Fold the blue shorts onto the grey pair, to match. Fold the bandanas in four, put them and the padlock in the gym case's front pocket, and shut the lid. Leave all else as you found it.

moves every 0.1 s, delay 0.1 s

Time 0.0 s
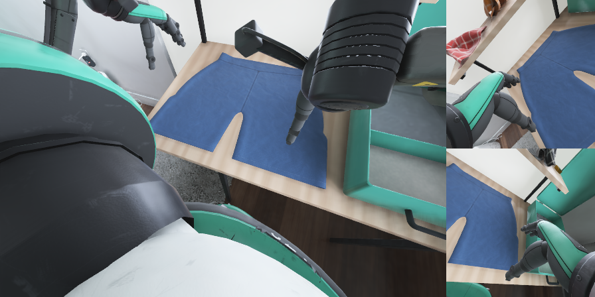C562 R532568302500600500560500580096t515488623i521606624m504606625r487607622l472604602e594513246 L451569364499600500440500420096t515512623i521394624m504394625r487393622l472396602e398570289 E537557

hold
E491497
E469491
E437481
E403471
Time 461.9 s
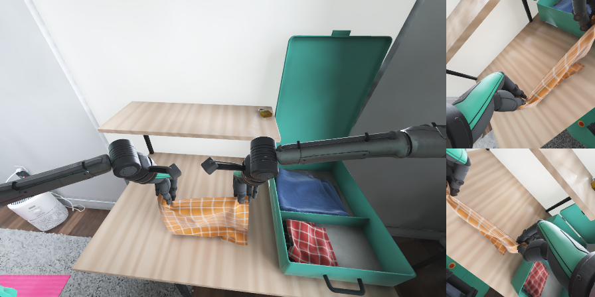C539 R510604321497597476494524597000t513550621i522554625m504556625r488550622l472552610e591526284 L455609326498597476473476407000t513456625i520448626m502453626r488453622l472451609e378553267 E506537

R498478480 L498478481499500500500
R498482484 L498482484
R499486488 L498486488
R499491493 L499492493
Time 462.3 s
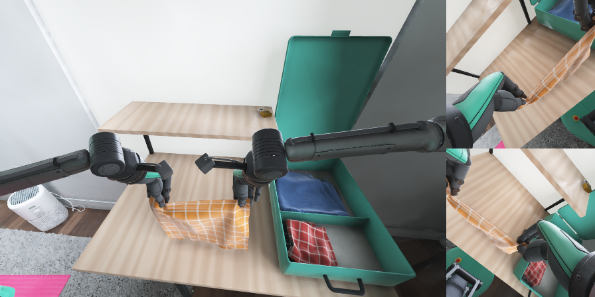C539 R509595312497597475494525597000t513550621i522554625m504556625r488550622l472552610e593522282 L454600318497597475473475407000t513456625i520448626m502453626r488453622l472451609e375548264 E506537

R500495497 L500496497
L500498499
hold
R500500500
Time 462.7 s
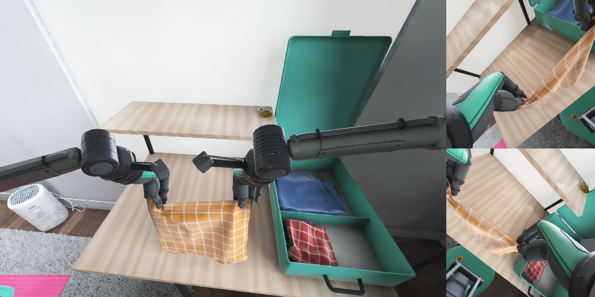C539 R508592310497597474494526596000t513550621i522554625m504556625r488550622l472552610e593521282 L454598316497597475473475407000t513456625i520448626m502453626r488453622l472451609e374546262 E506537

hold
hold
hold
hold
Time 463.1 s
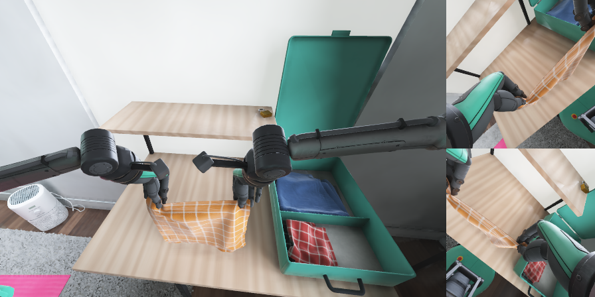C539 R508592310497597474494526596000t513550621i522554625m504556625r488550622l472552610e593521282 L454598316497597475473475407000t513456625i520448626m502453626r488453622l472451609e374546262 E506537

hold
hold
hold
hold
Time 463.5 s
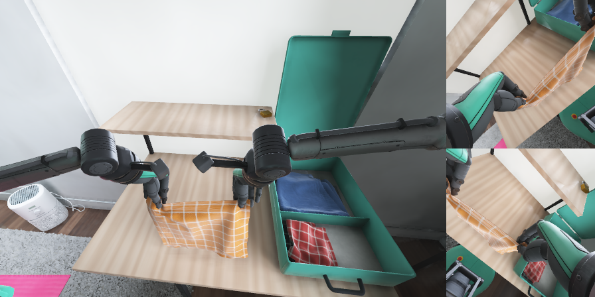C539 R508592310497597474494526596000t513550621i522554625m504556625r488550622l472552610e593521282 L454598316497597475473475407000t513456625i520448626m502453626r488453622l472451609e374546262 E506537

hold
hold
hold
hold
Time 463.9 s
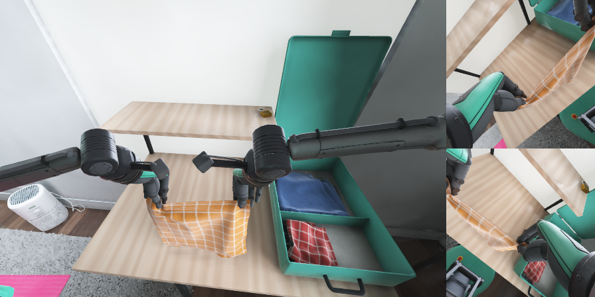C539 R508592310497597474494526596000t513550621i522554625m504556625r488550622l472552610e593521282 L454598316497597475473475407000t513456625i520448626m502453626r488453622l472451609e374546262 E506537

hold
hold
hold
hold
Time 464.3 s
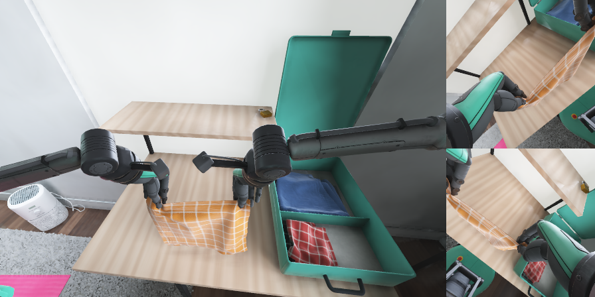C539 R508592310497597474494526596000t513550621i522554625m504556625r488550622l472552610e593521282 L454598316497597475473475407000t513456625i520448626m502453626r488453622l472451609e374546262 E506537

hold
hold
hold
hold
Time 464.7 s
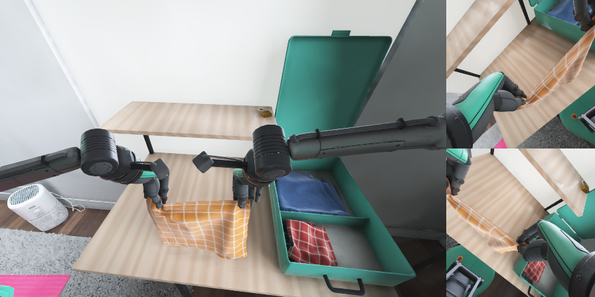C539 R508592310497597474494526596000t513550621i522554625m504556625r488550622l472552610e593521282 L454598316497597475473475407000t513456625i520448626m502453626r488453622l472451609e374546262 E506537

hold
hold
hold
hold
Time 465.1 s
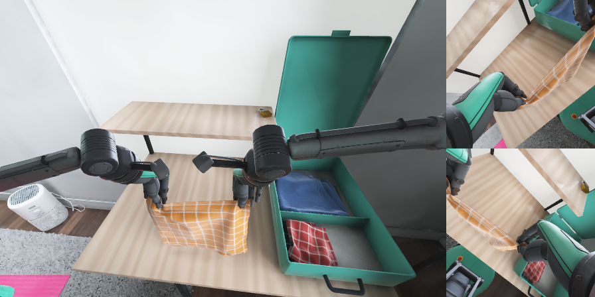C539 R508592310497597474494526596000t513550621i522554625m504556625r488550622l472552610e593521282 L454598316497597475473475407000t513456625i520448626m502453626r488453622l472451609e374546262 E506537

hold
hold
hold
hold
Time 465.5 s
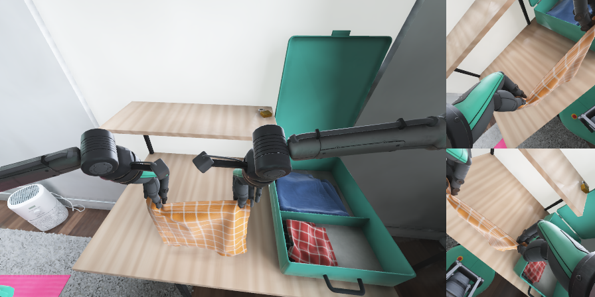C539 R508592310497597474494526596000t513550621i522554625m504556625r488550622l472552610e593521282 L454598316497597475473475407000t513456625i520448626m502453626r488453622l472451609e374546262 E506537

hold
hold
hold
hold
hold
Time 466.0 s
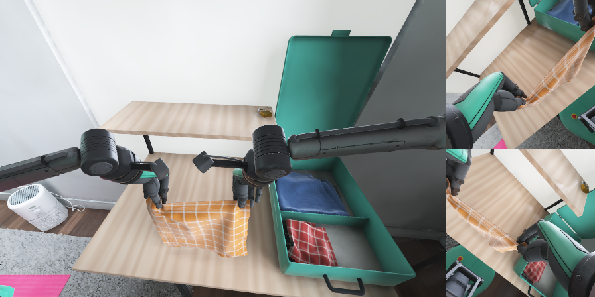C539 R508592310497597474494526596000t513550621i522554625m504556625r488550622l472552610e593521282 L454598316497597475473475407000t513456625i520448626m502453626r488453622l472451609e374546262 E506537

hold
hold
hold
hold
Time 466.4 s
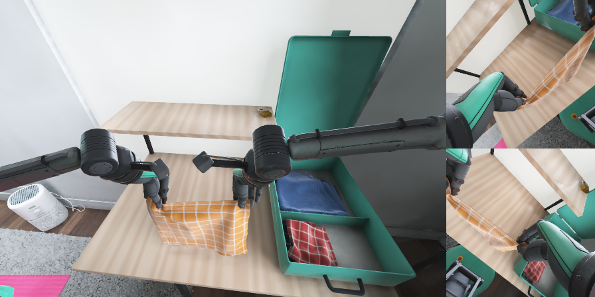C539 R508592310497597474494526596000t513550621i522554625m504556625r488550622l472552610e593521282 L454598316497597475473475407000t513456625i520448626m502453626r488453622l472451609e374546262 E506537

hold
R500500500 L500501501
R500501501 L500502502
R501504505501500500500e500498500 L500504505
R502506509 L501506509501501500500
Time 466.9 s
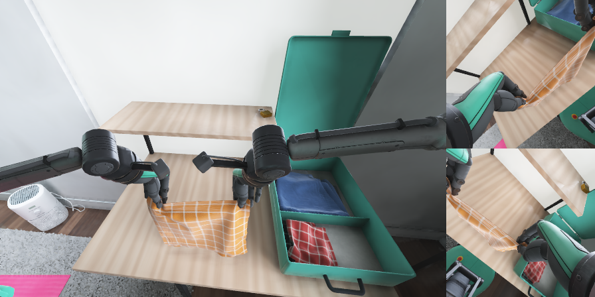C539 R508593311497597474494526596000t513550621i522554625m504556625r488550622l472552610e593521282 L454598317497597475473475407000t513456625i520448626m502453626r488453622l472451609e374547263 E506537

R502508513501499500500 L502508514
R502510517501499500500 L502509518502500500500
R503510520502500500500 L502510521
R503509522 L502509522502500500500
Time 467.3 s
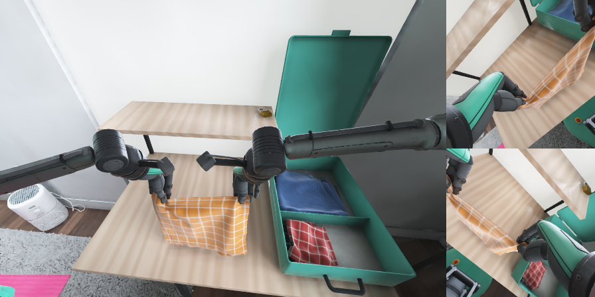C539 R509596317498597476493524597000t513550621i522554625m504556625r488550622l472552610e592522283 L455601323497597476472476407000t513456625i520448626m502453626r488453622l472451609e376550265 E506537

R502508523502500500500 L502508523
R502508524 L503508523502500500500
R502509523502500500500e495503504 L503509522502500500500
R503511521 L503510521
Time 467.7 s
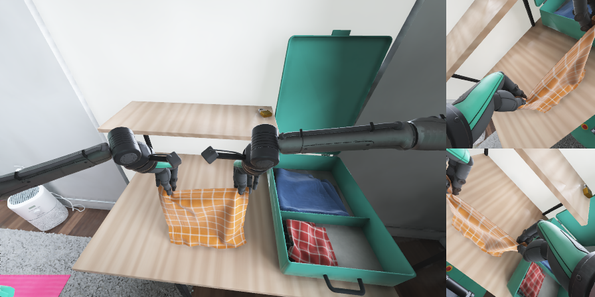C539 R510600327498597478493522597000t513550621i522554625m504556625r488550622l472552610e591525284 L456605333498598478472478407000t513456625i520448626m502453626r488453622l472451609e380554270 E506537

R502512519502500500500 L502513518502500500500
R502516517 L501516516
R502518515 L501518513
R502520514501500500500 L501519512501500500500
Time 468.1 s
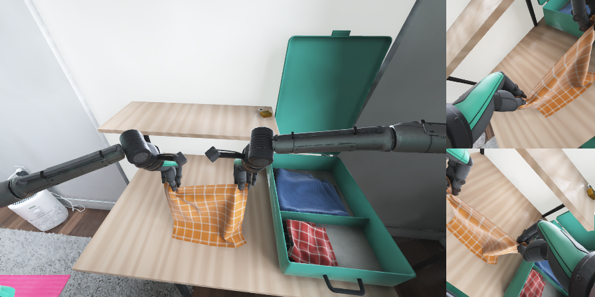C539 R511606334498598479493520598000t513550621i522554625m504556625r488550622l472552610e589528286 L456611340498598479472480406000t513456625i520448626m502453626r488453622l472451609e383558274 E506537

R501520513502500500500 L502520512502500500500
R501520514 L502520512
R501521513e491509505 L501520512
R501521513501500500500 L501520512501500500500
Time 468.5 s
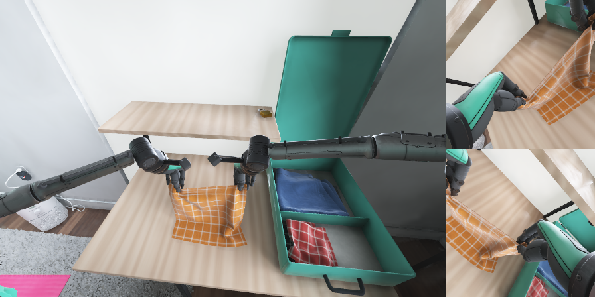C539 R512615340498598481493519598000t513550621i522554625m504556625r488550622l472552610e586533288 L457620345498598481472481406000t513456625i520448626m502453626r488453622l472451609e386562276 E506537

R501520514502500500500 L501520512
R502520514 L502520511502500500500e507506505
R502521513 L502520511
R501521513501500500500 L502519512
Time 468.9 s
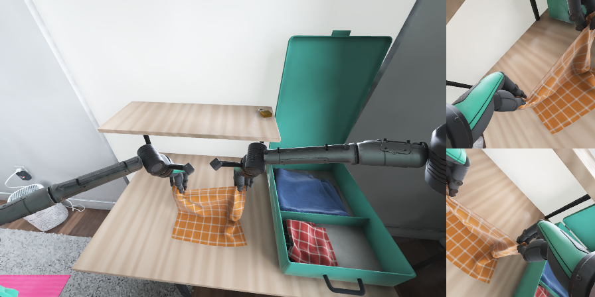C539 R513624346498598482493518598000t513550621i522554625m504556625r488550622l472552610e583537290 L458628350498598482472482406000t513456625i520448626m502453626r488453622l472451609e390566278 E506537

R501520513 L501520512501500500500
R501520514502500500500 L501519512
R501520514 L502519512502500500500
R501520514502500500500e488511503 L502518513503500500500
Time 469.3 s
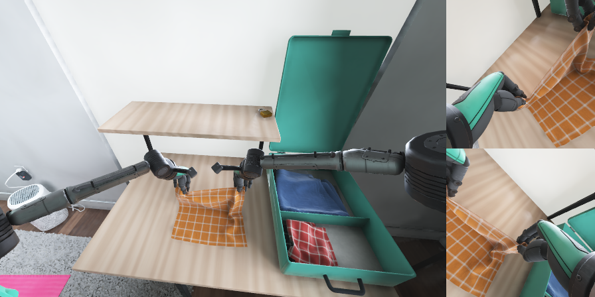C539 R513633352499599483493517598000t513550621i522554625m504556625r488550622l472552610e579543291 L458637356498598483472483406000t513456625i520448626m502453626r488453622l472451609e394569280 E506537

R502518516503500500500e487510503 L502517514503500500500
R502516517504500500500 L501515515503500499500
R502515518505500500500 L502514516504500499500
R501515519505500500500 L502513517505500500500
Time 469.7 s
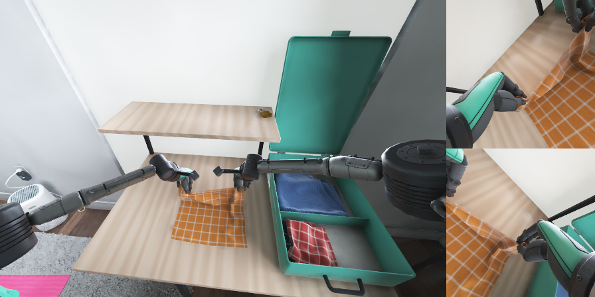C539 R514641359499599487493513599000t513550621i522554625m504556625r488550622l472552610e574548292 L459644362499599487471487405000t513456625i520448626m502453625r488453622l472451609e399573282 E506537

R502514519506500499500 L502512518506500500500
R502513520506500499500 L502511519506500500500
R502514520506500500500 L503512518506500499500
R501514520506500500500 L502511519506500499500
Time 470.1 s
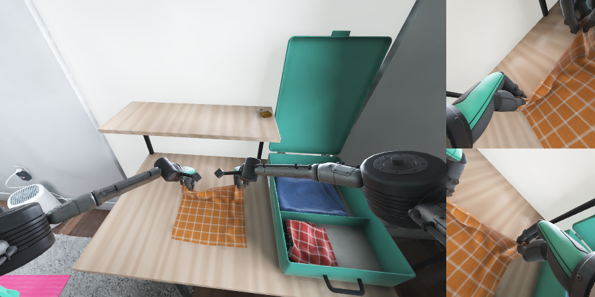C539 R515647367500600495493505600000t513549621i522554625m504556624r488550622l472552610e568554292 L460649370499600494471494404000t513457625i520448626m502453625r488453622l472451609e404576284 E506537

R502514519506500499500 L502512519506500499500
R501513519506500499500 L502511519506500500500
R501513519506500500500 L502511517506500500500
R501512518505500500500 L502510516506500499500
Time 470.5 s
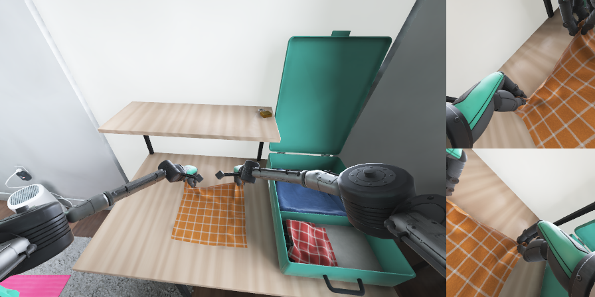C539 R516653376501600502493498600000t513549621i522554625m504556624r488550622l472552610e561560291 L461655378500600502471502404000t513457625i520448626m502453625r488453622l472451609e410578286 E506537

R501510515505500500500 L502508514505500499500
R501508511504500500500 L501506511504500500500
R500505507 L501503507
R500502504 L500502503501499500500
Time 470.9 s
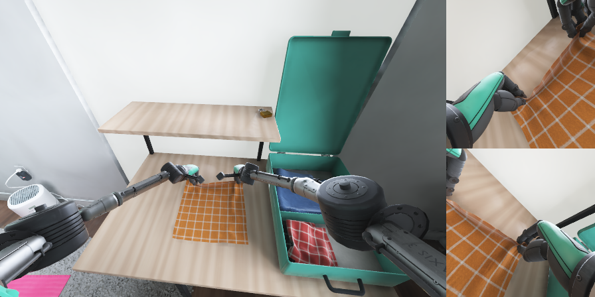C539 R517657382501600508493492599000t513549621i522554625m504556624r488550622l472552610e553566290 L461658383501600508471508405000t513457625i520448626m502453625r488453622l472451609e416580288 E506537

hold
R501499501501501500500 L500500500
R500499500
hold
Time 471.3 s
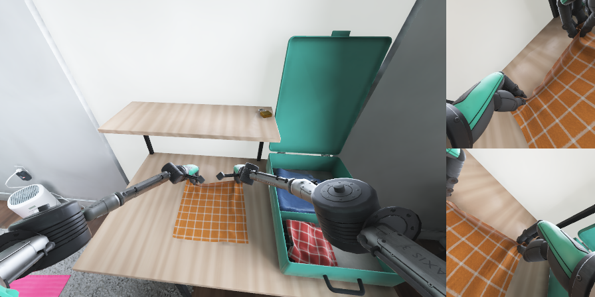C539 R517657382501600509494492599000t513549621i522554625m504556624r488550622l472552610e550567289 L461658384501600508472508404000t513457625i520448626m502453625r488453622l472451609e417580288 E506537

hold
hold
R500499499 L500499499
R500499497501500500500 L500498498501500500500
R500497493502500499500 L500497494502500500500
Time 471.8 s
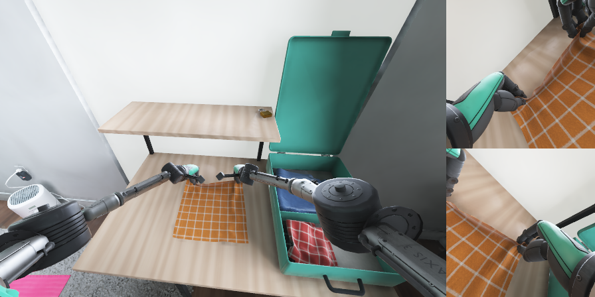C539 R516657382501600509494491599000t513549621i522554625m504556624r488550622l472552610e551567289 L461658384501600508472508404000t513457625i520448626m502453625r488453622l472451609e417580288 E506537

R501495489503500499500 L500496490504500499500
R500493483504500499500 L499495486505500499500e482503487
R500491479506500500500 L499493484506500499500
R499490477507499500500e528491500 L499493481506501499500
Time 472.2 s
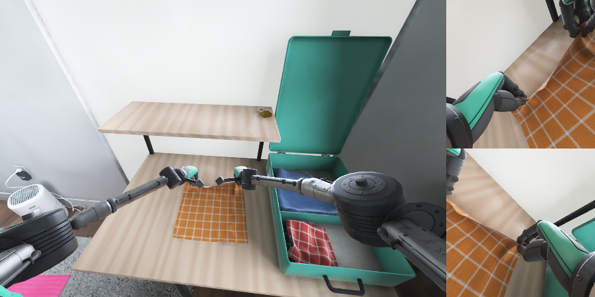C539 R517655377502599514494486599000t513549621i522554625m504556624r488550622l472552610e559564290 L461656380501599514472514405000t513457625i520448626m502453625r488453622l472451609e412581284 E506537

R499490477507500500500 L499493480507500499500
R498493475506500499500 L499494480507500499500
R499496475505500499500 L499496479506500499500
R499498475505500500500 L499498479505500499500
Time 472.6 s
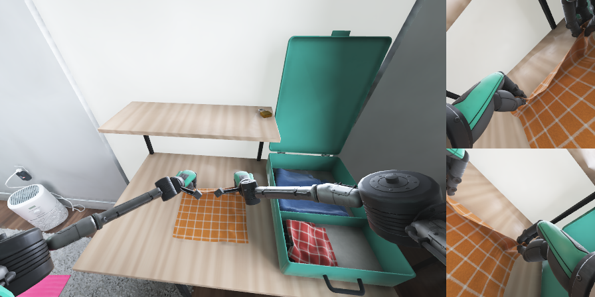C539 R516651368503597524493476597000t513549621i522554625m504556624r488550622l472552610e570562289 L461653372503597524472524407000t513457625i520448626m502453625r488453622l472451609e404584276 E506537

R499500475505500500500 L499500478505500499500
R498502474505500500500e510504495 L499501477505500499500
R499502475505500499500 L499501477505500499500
R499502474505500499500 L499502478505500499500
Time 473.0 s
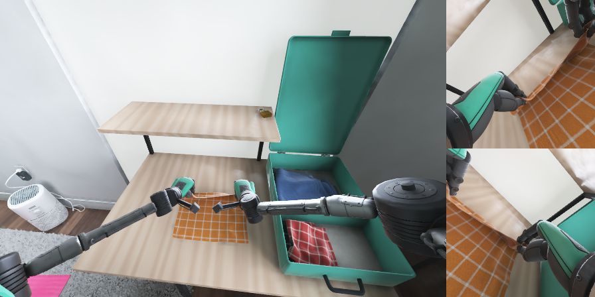C539 R515651357504595531493469595000t513549621i522554625m504556624r488550622l472552610e576564286 L460653364504595531472531409000t513457625i520448626m502453625r488453622l472451609e400587266 E506537

R499502474505500500500 L499502478505500499500e493504479
R498503474504500500500 L499502477505500499500
R499504475504500499500 L499502477505500500500
R499505475504500499500e502507495 L498503477504500500500
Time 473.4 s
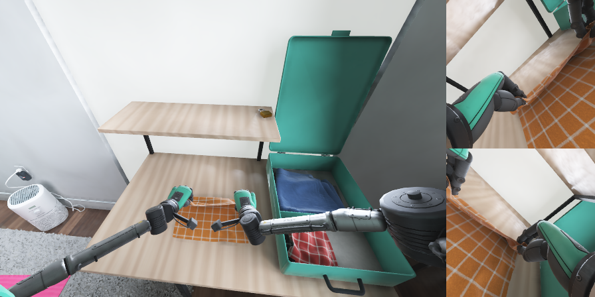C539 R515652347504593538493463592000t513549621i522554625m504556624r488550622l472552610e579566284 L460654354505592538472538412000t513457625i520448626m502453625r488453622l472451609e397589257 E506537

R499505475504500500500e501506496 L498503478504500499500
R498506475503500500500 L498504478503500499500
R499507475503500500500 L499506477503500499500
R499507477503500500500 L499505478503500500500
